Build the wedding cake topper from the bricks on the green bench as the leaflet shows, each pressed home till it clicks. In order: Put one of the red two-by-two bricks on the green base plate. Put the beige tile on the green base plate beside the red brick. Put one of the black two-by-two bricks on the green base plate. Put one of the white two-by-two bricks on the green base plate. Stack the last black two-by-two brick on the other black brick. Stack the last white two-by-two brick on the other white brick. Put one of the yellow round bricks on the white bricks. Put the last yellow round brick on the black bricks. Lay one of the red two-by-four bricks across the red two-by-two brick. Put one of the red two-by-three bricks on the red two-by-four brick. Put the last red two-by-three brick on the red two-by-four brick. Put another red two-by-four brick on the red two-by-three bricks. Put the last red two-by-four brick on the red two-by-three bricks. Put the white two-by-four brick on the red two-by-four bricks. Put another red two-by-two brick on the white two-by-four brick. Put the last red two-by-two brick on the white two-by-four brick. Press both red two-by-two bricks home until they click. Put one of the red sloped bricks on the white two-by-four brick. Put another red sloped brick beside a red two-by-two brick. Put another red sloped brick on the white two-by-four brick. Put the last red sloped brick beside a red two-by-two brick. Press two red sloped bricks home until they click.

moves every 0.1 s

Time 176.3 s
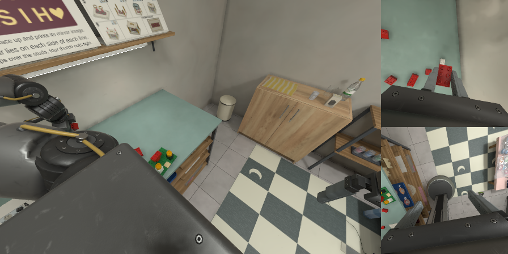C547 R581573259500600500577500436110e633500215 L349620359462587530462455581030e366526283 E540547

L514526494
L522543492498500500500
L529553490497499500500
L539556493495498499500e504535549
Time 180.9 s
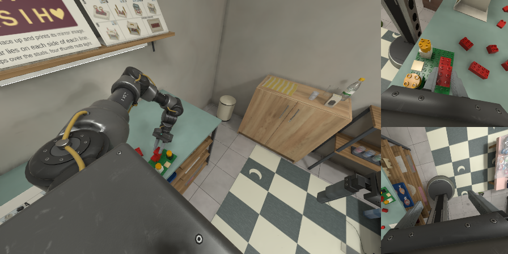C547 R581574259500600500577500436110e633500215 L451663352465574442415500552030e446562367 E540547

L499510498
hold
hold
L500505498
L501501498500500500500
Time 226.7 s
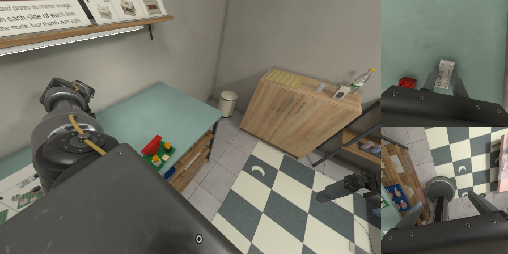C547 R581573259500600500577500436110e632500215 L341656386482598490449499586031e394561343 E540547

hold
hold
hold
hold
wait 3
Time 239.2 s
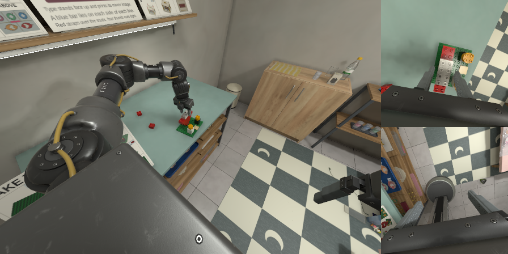C547 R581575259500600500577500436110e633501216 L493634405511598518587500451052e436549365 E540547

L479476495501502499500
L462483495501500500500
L448495496501496501500
L440507495500492502500
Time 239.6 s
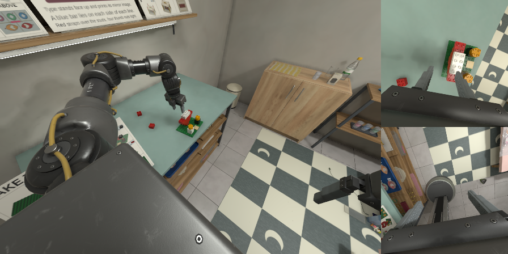C547 R581575259500600500577500436110e633501217 L480627404511597520588500452052e422547362 E540547

L440515493500489502500
L442519491500487501500
L443520489500487501500
L443520488499487500500
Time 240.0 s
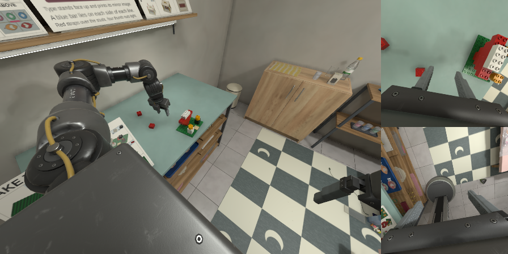C547 R581575259500600500577500436110e633501216 L455633401506597522594502467052e405551352 E540547

L446520487499487500500
L454522490498489499500
L468523493498493499500
L483521496499496500500
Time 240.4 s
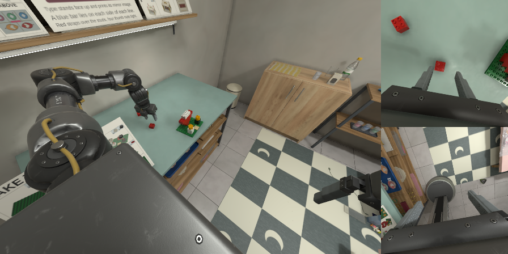C547 R581575259500600500577500436110e633501217 L437642398504598521598500480052e394553344 E540547

L493517498
L500510499500499500500
hold
hold
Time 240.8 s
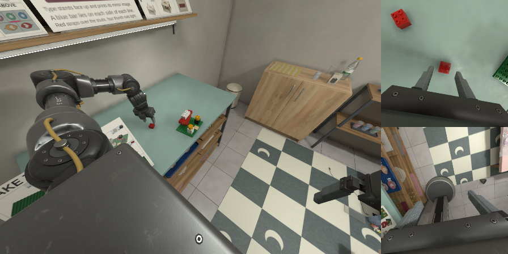C547 R581575259500600500577500436110e633501216 L435646398504598521598500482052e393554343 E540547

hold
hold
hold
L503500498
hold
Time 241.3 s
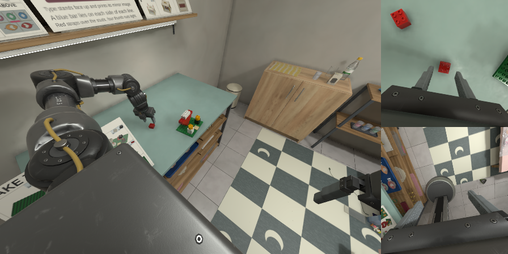C547 R581575259500600500577500436110e633501216 L435646398504598521598500482052e393554343 E540547

L503500498
hold
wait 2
L502507499
L502515499
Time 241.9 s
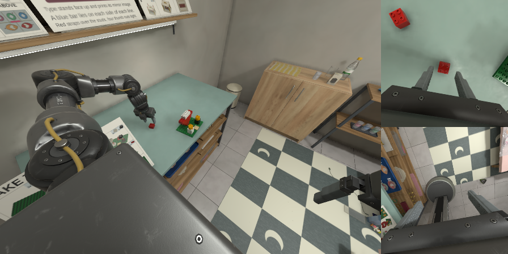C547 R581575259500600500577500436110e633501216 L435647398504598521598500482052e394554344 E540547

L502522500
L502523500
L502519500
L502514500
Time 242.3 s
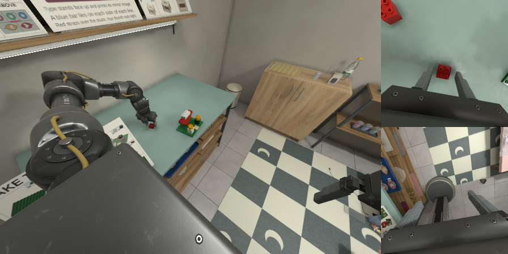C547 R581575259500600500577500436110e633501216 L436656398504598520598500482052e396556346 E540547

L501508499
hold
L501501498
hold
L502501499500500500460
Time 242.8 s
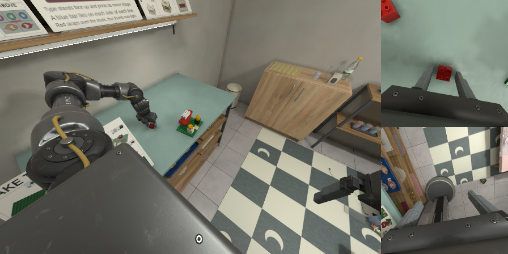C547 R581575259500600500577500436110e633501216 L435657399504598521598500482052e397556346 E540547

L502500499500500500460
L502500498500500500460
L501500498500500500460
hold
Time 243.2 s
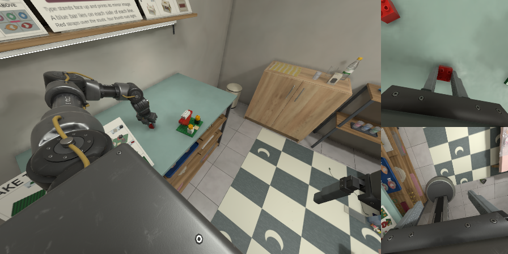C547 R581575259500600500577500436110e633501216 L435657399504598521598500482030e397556346 E540547

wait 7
L501501498
hold
hold
L501491498
L504479497
L514462495499502500500
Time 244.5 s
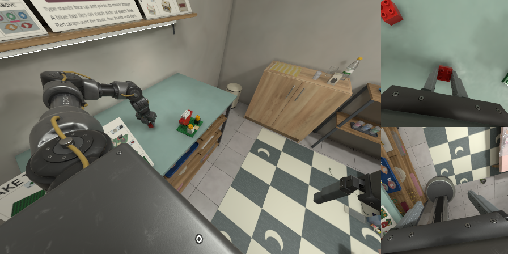C547 R581575259500600500577500436110e633501216 L435654398504598521598500482030e395555345 E540547

L527453493499505500500
L545455493499508501500
Re488493518 L560465494499510501500e527491521
L568472494499512501500e535490525
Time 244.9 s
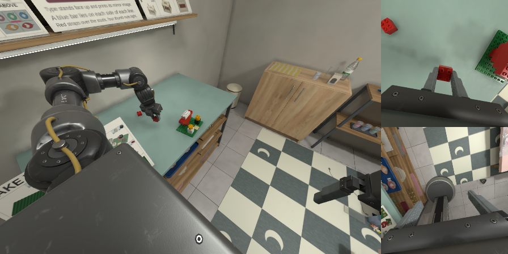C547 R581575259500600500577500436110e633502217 L447638397506598521597500474030e401552349 E540547

L569473495500512500500e537489524
L568473493499512500500e538489522
L566474493500512500500e540486520
L555485494500510500500e535488515
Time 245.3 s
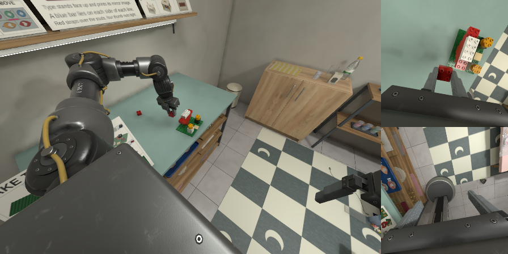C547 R581574259500600500577500436110e633501216 L476625394509598519590500457030e418545359 E540547

L542499496500507500500e525495510
L524511499499504500500e509503504
L510514500500502499500
L502511499
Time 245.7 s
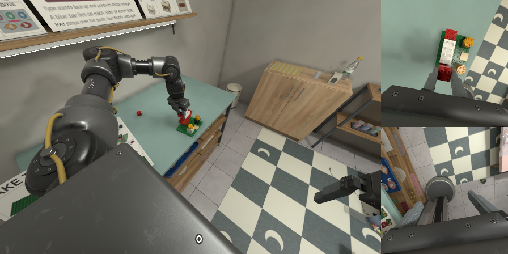C547 R581575259500600500577500436110e632501216 L487627394510598518587500451030e428543363 E540547

L501504498
hold
hold
hold
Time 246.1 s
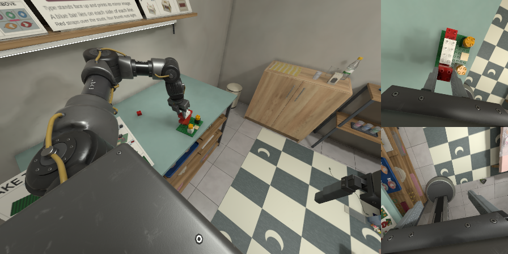C547 R581574259500600500577500436110e633501216 L487628394511598518587500451030e428544363 E540547

hold
hold
hold
hold
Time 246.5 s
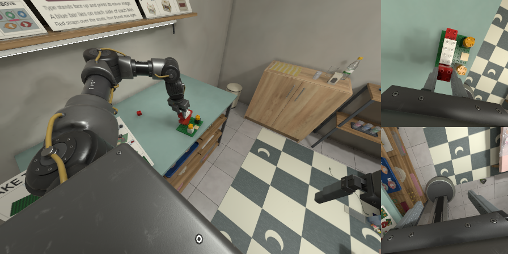C547 R581574259500600500577500436110e633501216 L487628394511598518587500451030e428544363 E540547

hold
hold
hold
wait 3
L501502499
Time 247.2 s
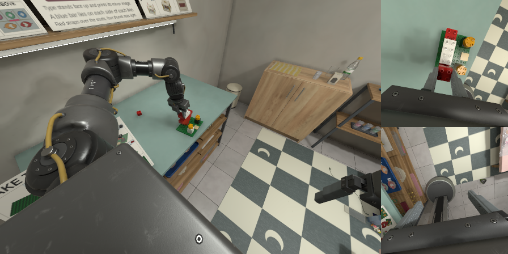C547 R581574259500600500577500436110e633501216 L487628394511598518587500451030e428544363 E540547

L500504500
L500509500
L501512499
L502513499
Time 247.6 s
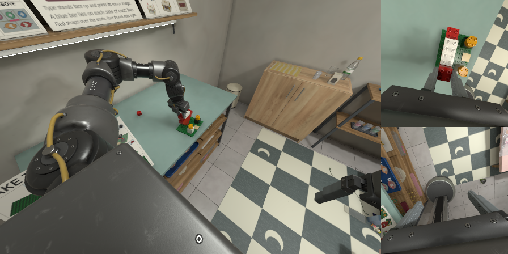C547 R581574259500600500577500436110e633501216 L487631394511598518587500451030e428545363 E540547

L502510499
L502506499
L502504499
L501504499
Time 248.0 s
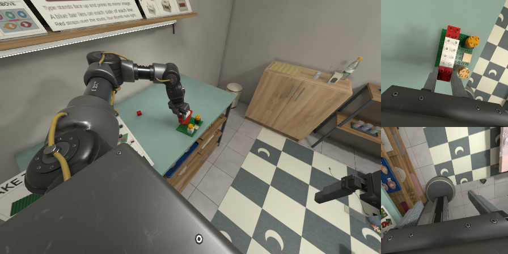C547 R581574259500600500577500436110e633501216 L487634395511598518587500451030e428547363 E540547

L501504499
L501504499
L501504499500500501500
hold
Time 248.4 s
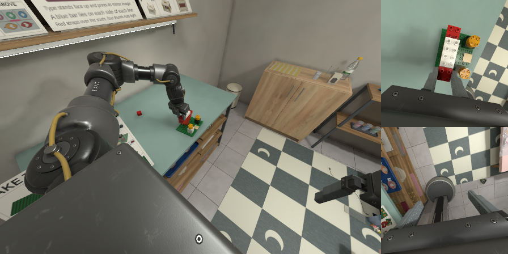C547 R581574259500600500577500436110e633501217 L487635395511598519587500451030e428547364 E540547

hold
hold
L501502499
L501501499500500500510
hold
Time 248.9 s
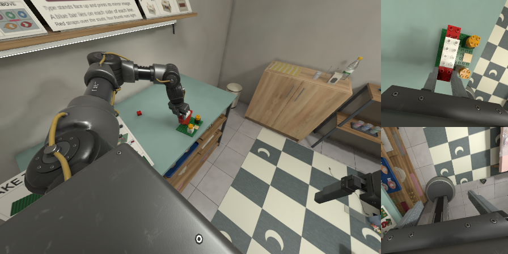C547 R581575259500600500577500436110e633501216 L487635395511598519587500451030e428547363 E540547

hold
hold
L502498498
L502491498
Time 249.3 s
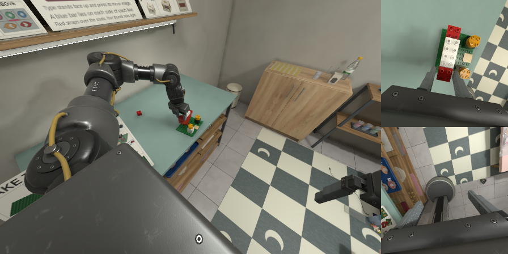C547 R581574259500600500577500436110e633501216 L487634395511598519587500451040e428547363 E540547

L500483499499498500512
L495478504498491500500
L487479511497482500500
L469487519497473500500
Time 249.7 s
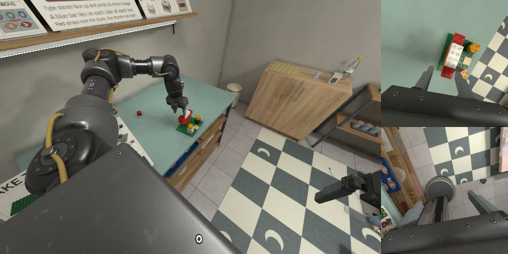C547 R581574259500600500577500436110e633501216 L483626398508598518594498465052e427544363 E540547

L452496524498467500500
L441502525499468500500
L440505523500474501500
L439508521500479501500e470506486
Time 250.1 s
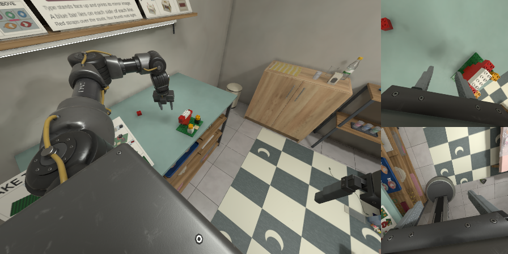C547 R581574259500600500577500436110e633501216 L461627408501598518600498505052e418545359 E540547

L440510519501483501500
L441510518502486500500
L441512518502488500500
L441513518501489501500
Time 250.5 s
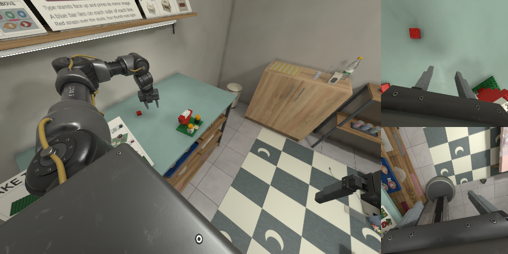C547 R581574259500600500577500436110e633501216 L436631416498598519597498524052e407547354 E540547

L441514519501488501500
L442515519500487501500
L446516519500487502500
L456519515500489502500
